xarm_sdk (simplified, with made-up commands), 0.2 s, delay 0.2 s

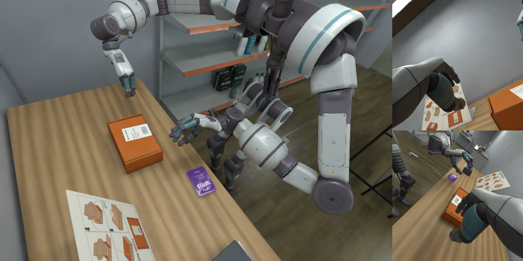R 578 -278 964, 0 -2 -100, -1 100 -2, 56, tips 21 20 153, 30 96 155, 6 96 154. L 514 84 962, 86 2 -50, -50 -2 -86, 50, tips 21 -23 154, 30 -93 155, 6 -93 154. Base. Camera 804 499 1562, -46 -51 -73, -83 54 14
right.set_servo_cartesian([578.4, -277.6, 963.5, -179.1, 0.0, -179.4])
right.set_gripper_position(401)
right.move_thumb(21.3, 19.6, 153.4)
right.move_index(30.0, 96.0, 154.7)
right.move_middle(5.6, 96.1, 154.4)
left.set_servo_cartesian([513.8, 84.3, 962.5, -120.3, -0.2, -88.6])
left.set_gripper_position(356)
left.move_thumb(21.0, -22.7, 153.5)
left.move_index(29.6, -93.0, 154.8)
left.move_middle(5.9, -92.7, 154.3)
base.move(0.0, 0.0, 0.0)

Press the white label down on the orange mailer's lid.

right.set_servo_cartesian([582.4, -249.9, 955.5, -179.0, -0.1, -193.4])
right.set_gripper_position(399)
right.move_thumb(21.0, 19.8, 152.9)
right.move_index(29.9, 96.1, 154.7)
right.move_middle(5.7, 95.8, 154.3)
left.set_servo_cartesian([529.0, 76.1, 956.4, -128.4, 4.9, -99.8])
left.set_gripper_position(275)
left.move_thumb(21.0, -28.2, 153.5)
left.move_index(29.7, -87.0, 154.8)
left.move_middle(5.9, -87.7, 154.3)
base.move(-0.1, -0.2, 0.0)
